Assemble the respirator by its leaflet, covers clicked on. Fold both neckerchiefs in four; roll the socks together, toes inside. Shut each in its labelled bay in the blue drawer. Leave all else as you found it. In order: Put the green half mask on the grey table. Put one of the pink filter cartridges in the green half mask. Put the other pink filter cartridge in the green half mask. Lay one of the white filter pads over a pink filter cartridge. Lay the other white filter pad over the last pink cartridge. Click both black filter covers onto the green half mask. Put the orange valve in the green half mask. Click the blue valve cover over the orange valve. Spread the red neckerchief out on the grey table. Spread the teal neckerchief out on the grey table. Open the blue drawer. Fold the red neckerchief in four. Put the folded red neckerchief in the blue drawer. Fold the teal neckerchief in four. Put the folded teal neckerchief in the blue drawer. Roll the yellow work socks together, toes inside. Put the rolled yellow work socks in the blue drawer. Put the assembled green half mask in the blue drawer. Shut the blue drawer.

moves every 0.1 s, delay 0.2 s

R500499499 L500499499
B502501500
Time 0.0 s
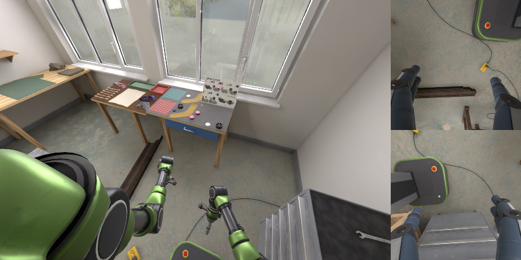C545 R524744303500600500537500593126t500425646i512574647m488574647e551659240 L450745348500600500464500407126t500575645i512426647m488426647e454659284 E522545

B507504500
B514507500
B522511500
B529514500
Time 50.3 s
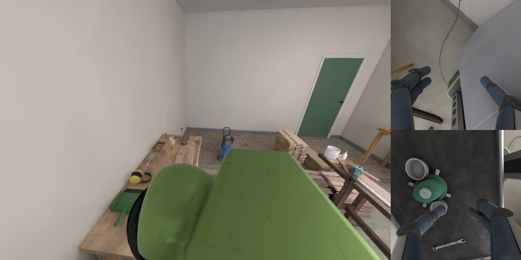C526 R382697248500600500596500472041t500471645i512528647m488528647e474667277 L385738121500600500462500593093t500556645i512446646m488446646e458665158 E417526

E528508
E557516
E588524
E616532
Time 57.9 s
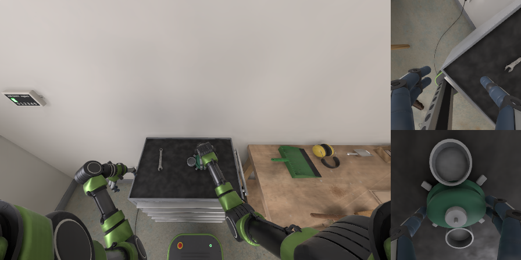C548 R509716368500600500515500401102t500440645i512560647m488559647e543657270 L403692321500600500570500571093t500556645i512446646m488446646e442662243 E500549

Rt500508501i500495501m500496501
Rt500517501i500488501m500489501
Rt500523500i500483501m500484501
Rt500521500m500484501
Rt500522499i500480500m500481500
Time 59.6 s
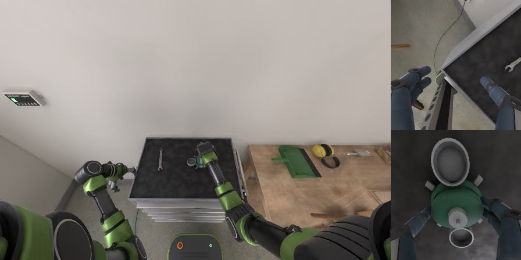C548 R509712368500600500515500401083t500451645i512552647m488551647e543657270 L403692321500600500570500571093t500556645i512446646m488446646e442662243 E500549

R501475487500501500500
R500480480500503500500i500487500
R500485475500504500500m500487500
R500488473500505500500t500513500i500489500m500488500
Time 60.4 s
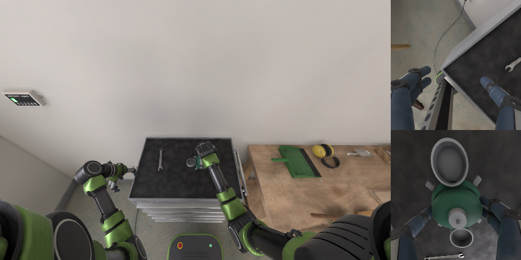C548 R509701357500600500508500400081t500452645i512550647m488550647e546659261 L403692321500600500570500571093t500556645i512446646m488446646e442662243 E500549

R500493478500504500500i500493500
R500495482m500493500
R500496488499502500500t500507500
R501498493
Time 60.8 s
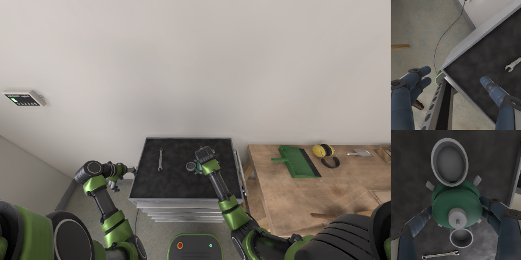C548 R509698349500600501503501400081t500452645i512550647m488550647e548661255 L403692321500600500570500571093t500556645i512446646m488446646e442662243 E500549

hold
hold
Rt500509500i500492500m500492500
hold
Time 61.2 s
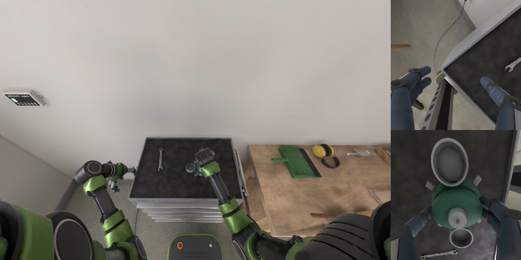C548 R509698347500600500501500400082t500451645i512550647m488550647e548661254 L403692321500600500570500571093t500556645i512446646m488446646e442662243 E500549

hold
B500502503
B499507507
B498512512
B497516517
B497520523
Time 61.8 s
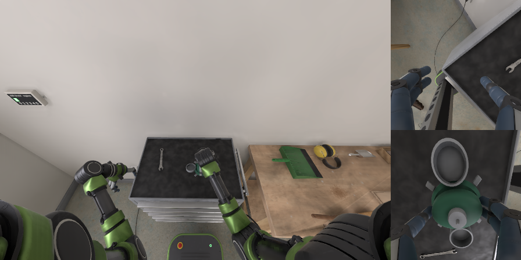C548 R507698347500600500502500400081t500451645i512550647m488550647e545661255 L401692320499600500570501572093t500556645i512446646m488446646e439662242 E500549

B496525527
B495530532
L499499499 B494534537
B493538541
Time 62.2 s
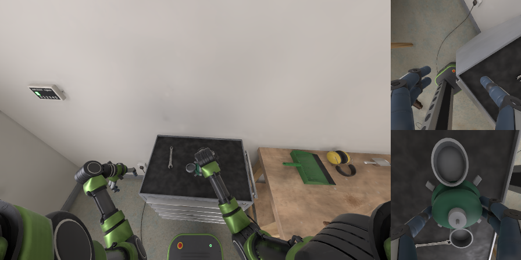C549 R504694348500600500502500400081t500451645i512550647m488550647e541656255 L399688321500600500570500572093t500556645i512446646m488446646e435657242 E500549

B492541545
B492545549
R499498498501500500500 B491548553
B490551557
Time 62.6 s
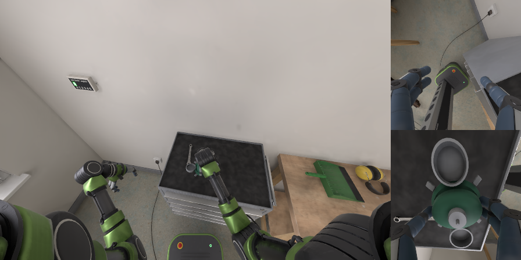C549 R499698345500600500504500400081t500451645i512550647m488550647e537660253 L394692316500600500569500573093t500556645i512446646m488446646e431661238 E500549

B489554560
B489557562
B488559565
B488561567
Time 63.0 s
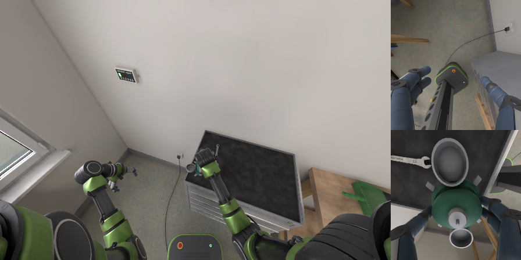C549 R498696346500600500505500400081t500451645i512550647m488550647e537659255 L394691316500600500567500574093t500556645i512446646m488446646e431660238 E500549

R500499498 B487563569
B487564571
B486565572
B486566572
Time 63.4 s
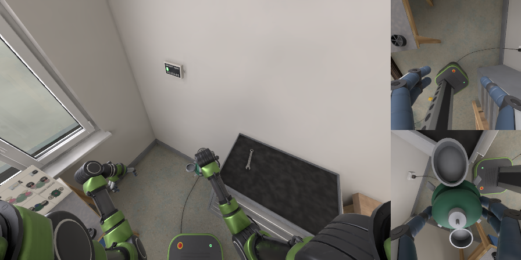C549 R494692343500600500506500400081t500451645i512550647m488550647e533655252 L390686312500600500567500575093t500556645i512446646m488446646e428656233 E500549

B486566573
B486566573
B486566573
B487566572
